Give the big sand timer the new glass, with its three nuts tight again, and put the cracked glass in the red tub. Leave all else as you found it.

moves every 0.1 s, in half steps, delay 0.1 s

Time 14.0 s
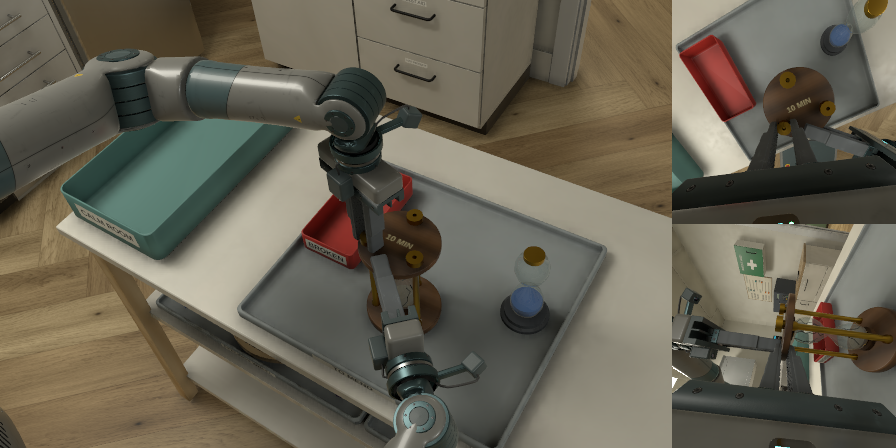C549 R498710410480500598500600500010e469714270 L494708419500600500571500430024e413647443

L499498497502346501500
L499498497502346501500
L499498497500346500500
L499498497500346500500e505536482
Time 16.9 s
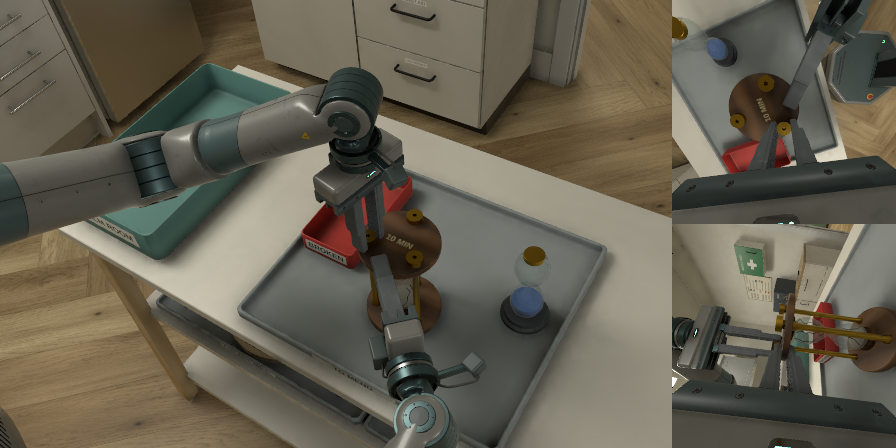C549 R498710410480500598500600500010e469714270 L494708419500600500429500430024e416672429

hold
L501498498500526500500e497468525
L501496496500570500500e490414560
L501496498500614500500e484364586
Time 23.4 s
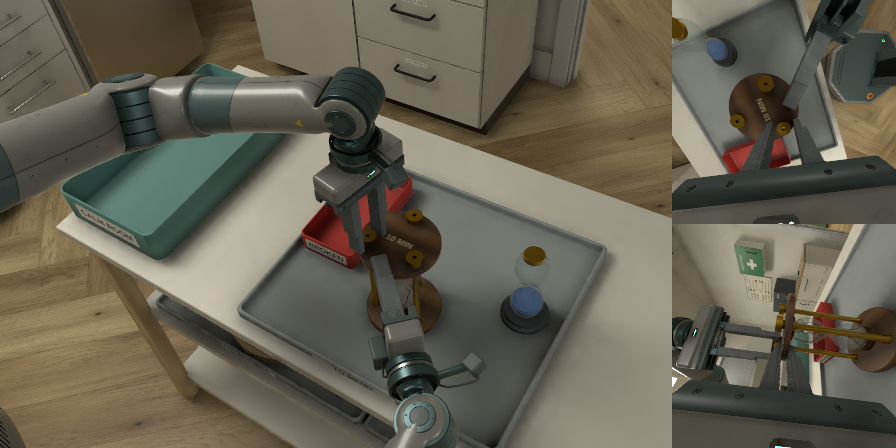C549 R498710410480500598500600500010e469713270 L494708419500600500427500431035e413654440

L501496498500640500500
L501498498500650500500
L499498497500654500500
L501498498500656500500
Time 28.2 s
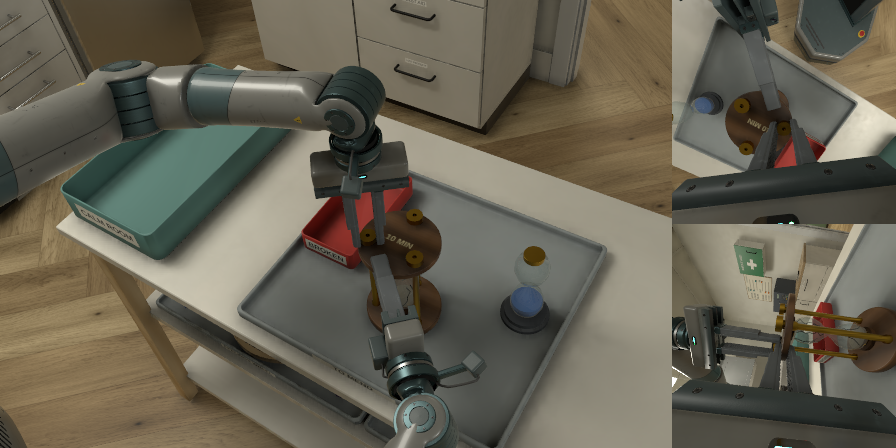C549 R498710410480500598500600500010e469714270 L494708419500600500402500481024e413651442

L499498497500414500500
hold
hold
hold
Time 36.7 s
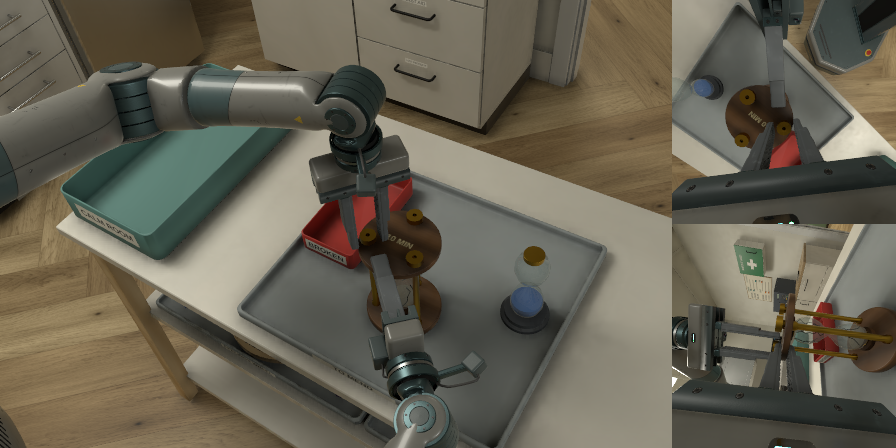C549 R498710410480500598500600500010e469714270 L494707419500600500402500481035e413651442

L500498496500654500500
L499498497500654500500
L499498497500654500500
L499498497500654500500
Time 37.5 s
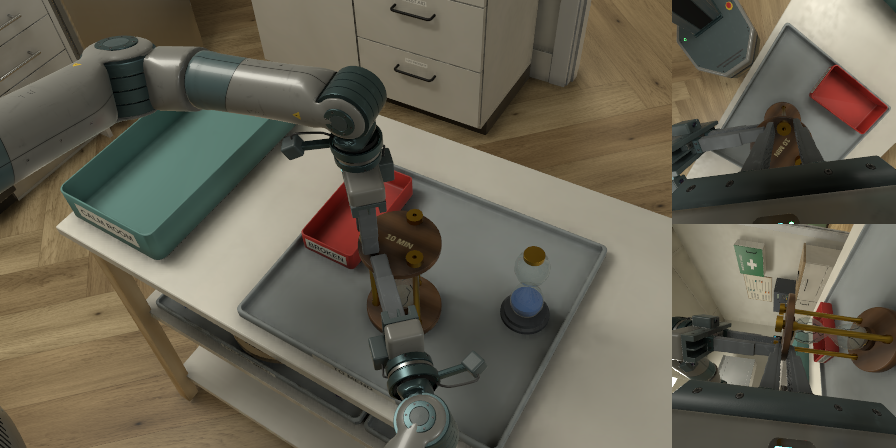C549 R498710410480500598500600500010e469714270 L494707419500600501492499600035e414643445

L499498497500652500500
L499498497500652500500
L500498496500654500500
L499496497500654500500
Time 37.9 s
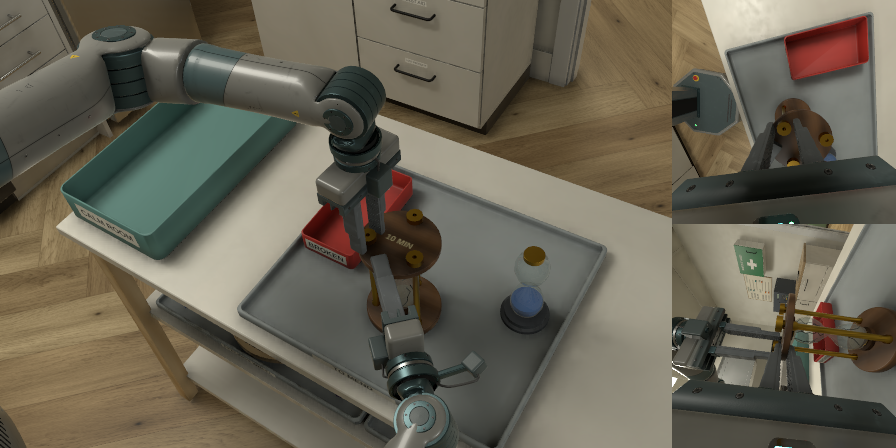C549 R498710410480500598500600500010e469714270 L494707419500600500569500572035e414639446

L499498497500654500500
L499498497500654500500
L499498497500654500500
L501496498500654500500
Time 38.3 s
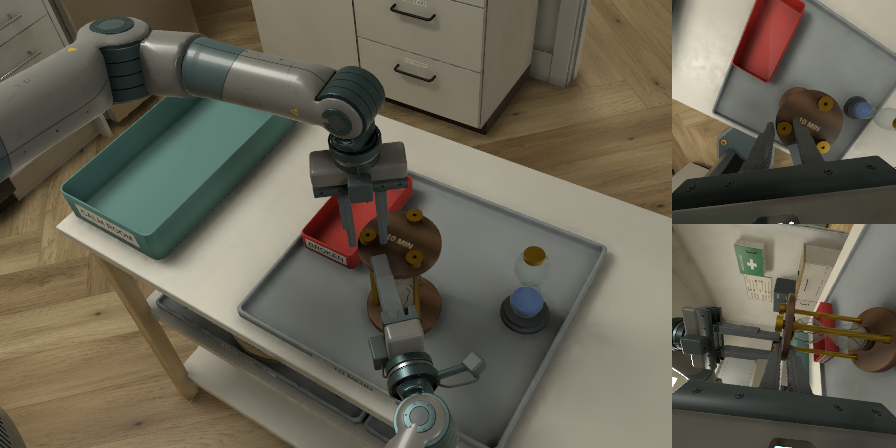C549 R498710410480500598500600500010e469714270 L494707419500600500600500496035e414636446

L499498497500654500500e507474503
L499498497502654501500
L501498498502654501500
L499498497502652501500
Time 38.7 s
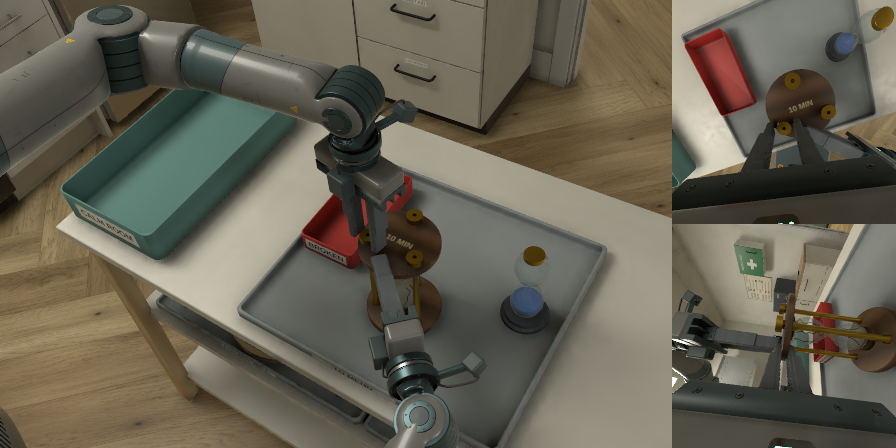C549 R498710410480500598500600500010e469714270 L494707419500600500563500422035e414633447

L499498497500628500500
L499498497500584500500
L499498497500542500481
hold
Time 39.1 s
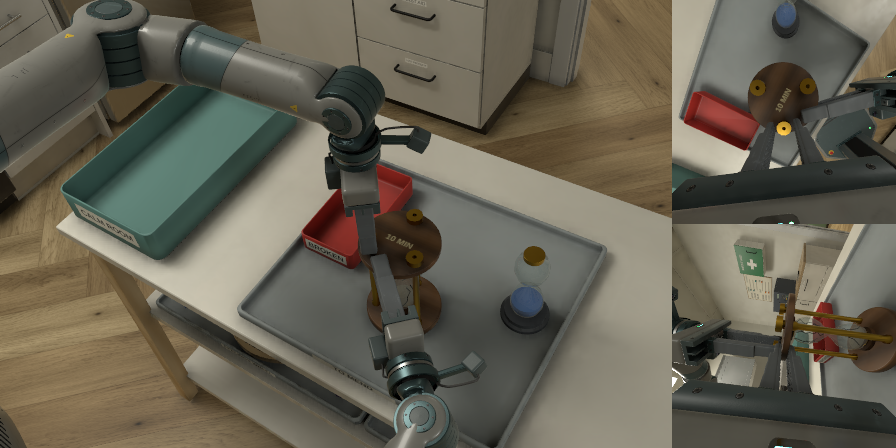C549 R498710410480500598500600500010e469714270 L494707419500600500503500400035e414630447

hold
hold
L501496498500474500500
L501496498500430500500
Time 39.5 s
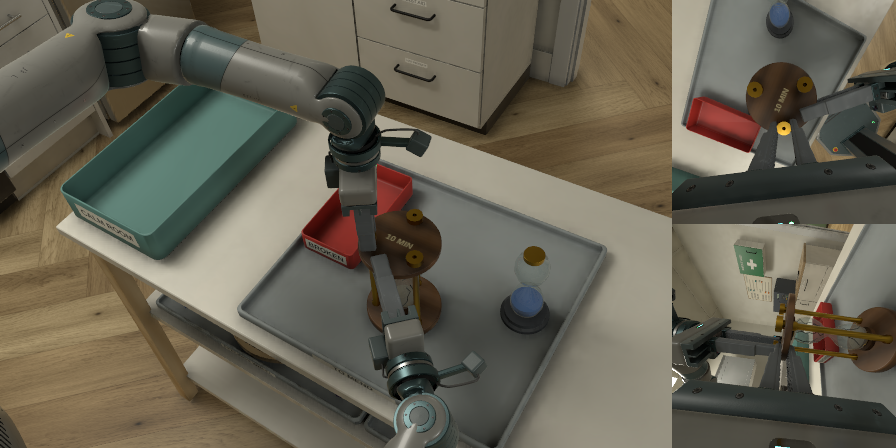C549 R498710410480500598500600500010e469714270 L494707419500600500500500400023e415630447

L501496498500386500500
L501496498500362500500
L499496497500352500500
L499496497500348500500
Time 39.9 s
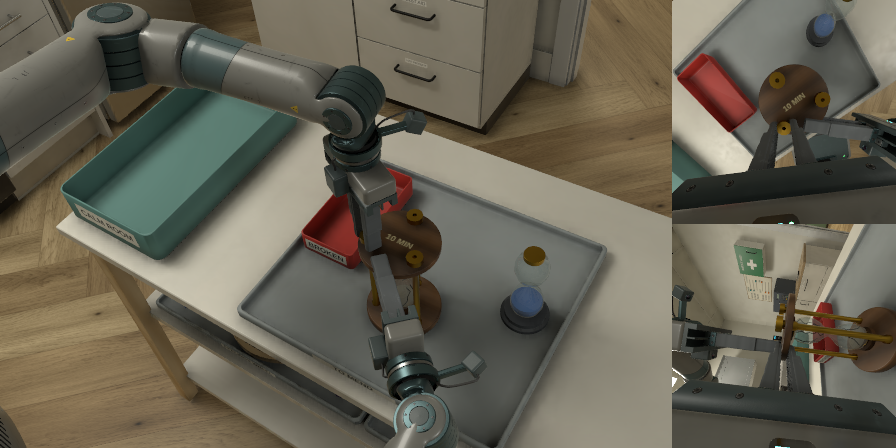C549 R498710410480500598500600500010e469714270 L494707419500600500555500417023e414632447

L499496497500346500500
L499496497500346500500
L499496497500346500500
L499496497500346500500
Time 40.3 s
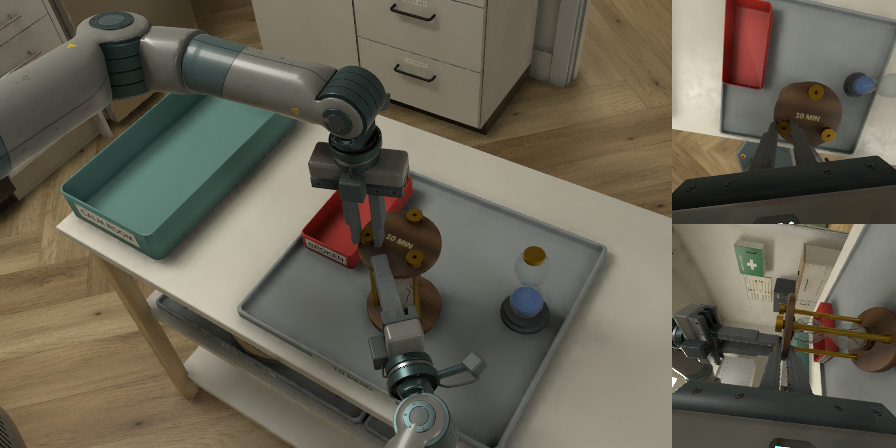C549 R498710410480500598500600500010e469714270 L494707419500600500599500485023e414635447

R500500496 L499496497500346500500
L499496497500346500500
L499496497500346500500
L499496497500346500500
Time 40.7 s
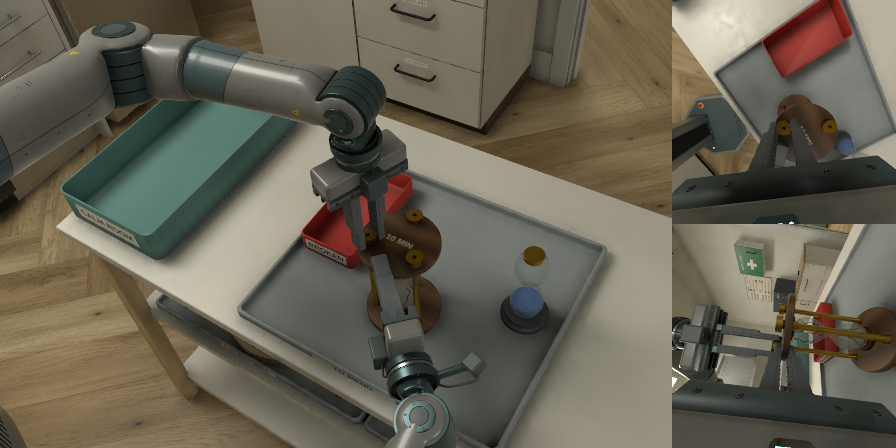C549 R498710410480500598500600500010e469714270 L494707419500600500576500564023e414638446

L499494497500346500500
L499494497500346500500e502516494
L499494497500346500500
L499494497500346500500
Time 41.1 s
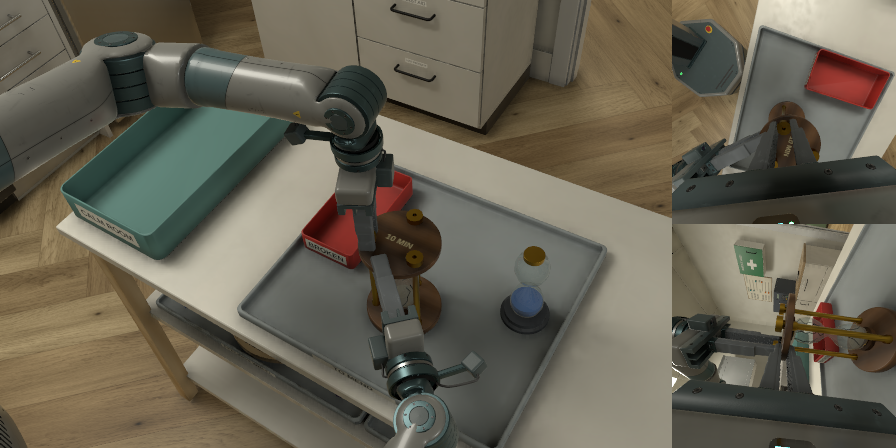C549 R498710410480500598500600500010e469714270 L494707419500600500502500600023e414641445

L499494497500346500500
L499494497501346498500
L499494497501346498500
L499494497500346500500
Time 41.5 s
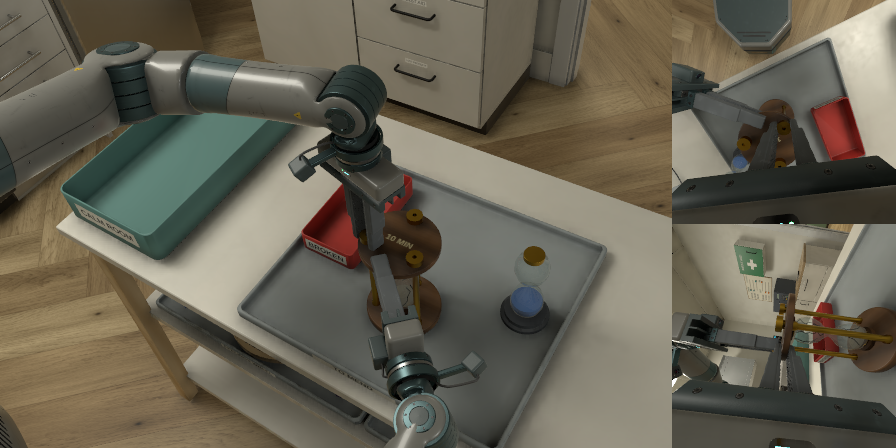C549 R498710410480500598500600500010e469714270 L494707419500600500427500568023e414645444

L500494496500346500500
L500494496500346500500
L500494496500346500500
L499496497500346500500
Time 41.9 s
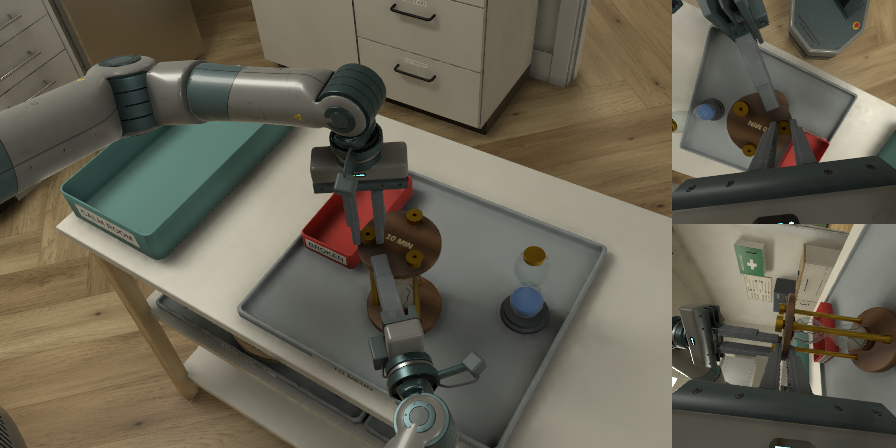C549 R498710410480500598500600500010e469714270 L494707419500600500401500490023e413649443

L499498497502372501500
L499494497502416501500
hold
hold
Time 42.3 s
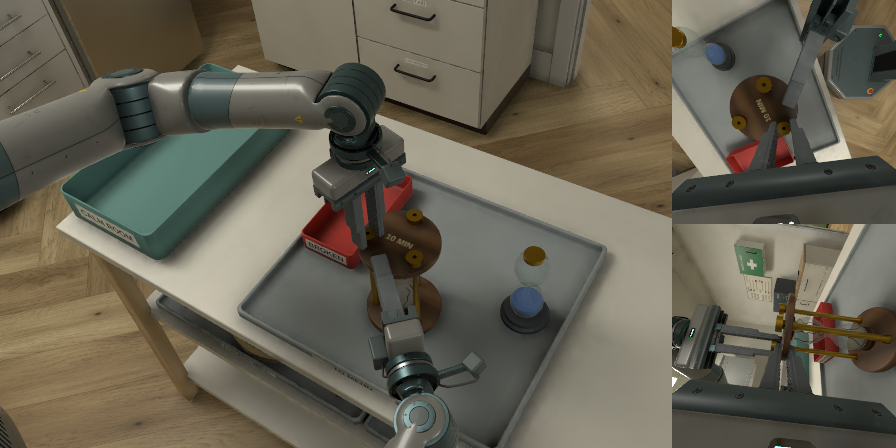C549 R498710410480500598500600500010e469714270 L494706419500600500427500432023e414653441

L499496497
hold
hold
L499486497
L496474499500504500500
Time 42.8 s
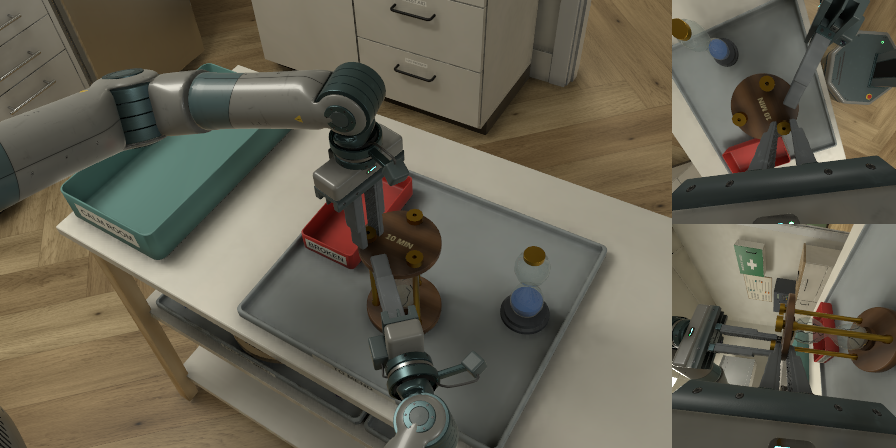C549 R498710410480500598500600500010e469714270 L494706419500600500429500429023e414653441

L482464508500518500500
L461462519500536500500
L429470541500554500500
L401482556500568500500
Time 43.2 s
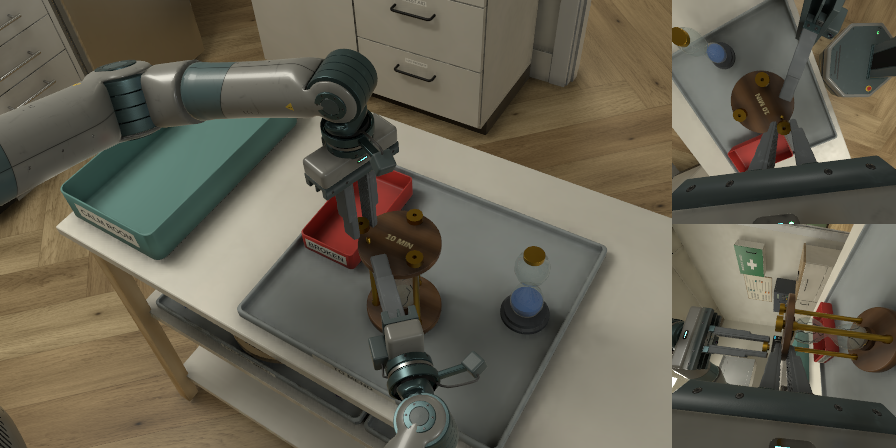C549 R498710410480500598500600500010e469714270 L491701421500600500422500438023e412651442

L382504568500578500500
L379526569499584502500
R500500496500500500500 L396562559499586502500
L419594544499584502500e408504510
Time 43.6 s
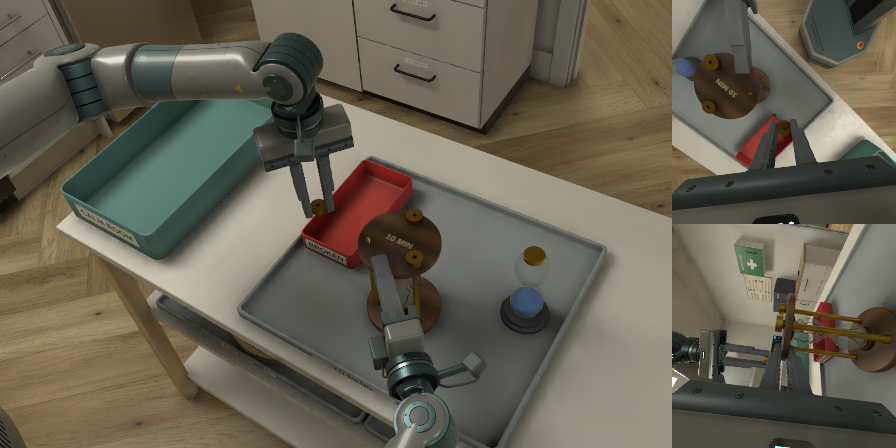C549 R498710410480500598500600500010e469714270 L473702432500600500403500476023e394647449

L449622528500578500500
L471638515500570500500
L488646504500564500500
L494646500501560498500
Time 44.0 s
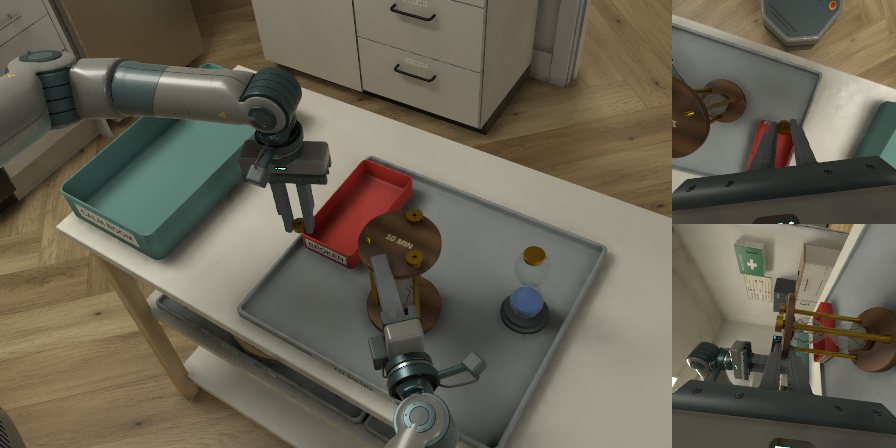C549 R498710410480500598500600500010e469714270 L465722437499600499402500518023e382649450

L499640497503556499500
L499628497503550499500
L499602497503540499500
L499576497501528498500
